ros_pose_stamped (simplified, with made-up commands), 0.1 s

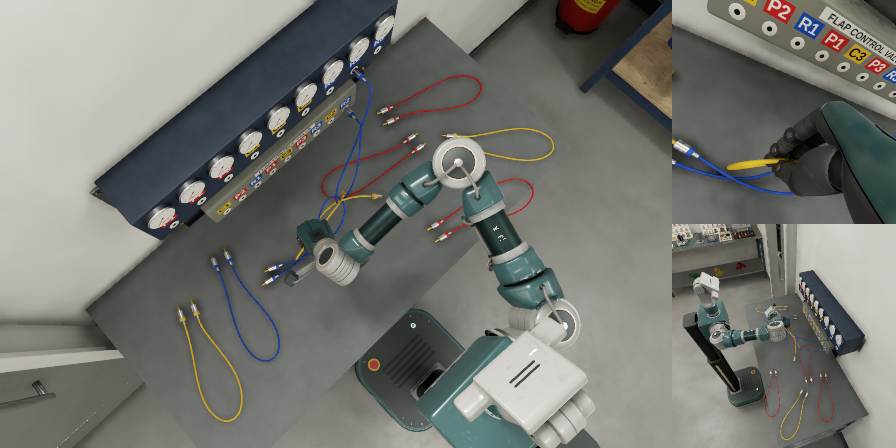R 527 34 148, 2 10 -100, 95 -30 -1, 0, tips 16 47 122, 27 48 125, 5 43 122, -10 43 56, -22 42 51. Base. Camera 320 130 1322, 16 -15 -97, -69 -73 0
pose: {position: {x: 0.5272, y: 0.0343, z: 0.1482}, orientation: {x: -0.805, y: -0.591, z: -0.038, w: 0.032}}
gripper: {position: 0.0000}
thumb: {thumb_x: 0.0163, thumb_y: 0.0471, thumb_z: 0.1223}
index: {index_x: 0.0266, index_y: 0.0478, index_z: 0.1245}
middle: {middle_x: 0.0051, middle_y: 0.0429, middle_z: 0.1221}
ring: {ring_x: -0.0100, ring_y: 0.0426, ring_z: 0.0557}
little: {little_x: -0.0218, little_y: 0.0417, little_z: 0.0509}
base: {forward: 0.0000, left: 0.0000, turn_left: 0.000}

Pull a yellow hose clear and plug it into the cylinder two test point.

pose: {position: {x: 0.5004, y: 0.0612, z: 0.1629}, orientation: {x: -0.805, y: -0.591, z: -0.040, w: 0.028}}
thumb: {thumb_x: 0.0183, thumb_y: 0.0678, thumb_z: 0.1106}
index: {index_x: 0.0203, index_y: 0.0367, index_z: 0.1195}
middle: {middle_x: 0.0044, middle_y: 0.0355, middle_z: 0.1172}
ring: {ring_x: -0.0105, ring_y: 0.0422, ring_z: 0.0561}
little: {little_x: -0.0214, little_y: 0.0417, little_z: 0.0509}
